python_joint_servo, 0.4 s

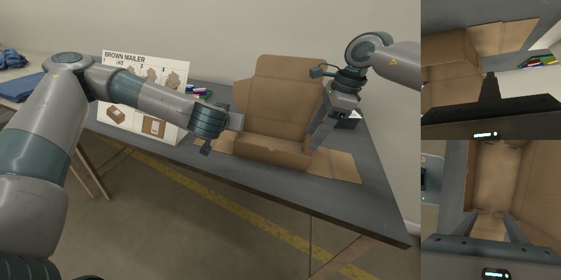R joints 100 28 -86 85 -78 93 -32, 661 -119 88, 0 12 -99, 100 1 0, 76. L joints 102 39 -102 133 -147 88 -80, 659 150 102, 87 0 -49, 0 100 0, 0. Torso joints 502. Base. Head 20 39. Camera 133 29 438, 73 27 -63, 35 -94 0
right.servo_j([1.747, 0.492, -1.505, 1.491, -1.366, 1.631, -0.562])
right.gripper.move(0.076)
left.servo_j([1.786, 0.676, -1.786, 2.325, -2.559, 1.538, -1.394])
left.gripper.move(0.000)
torso.move(0.502)
base.move(0.000, 0.000, 0.000)
head.move(0.357, 0.681)

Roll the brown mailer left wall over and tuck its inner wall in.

right.servo_j([1.736, 0.489, -1.540, 1.480, -1.365, 1.603, -0.577])
right.gripper.move(0.054)
left.servo_j([1.890, 0.925, -1.766, 2.128, -1.946, 1.321, -1.864])
torso.move(0.500)
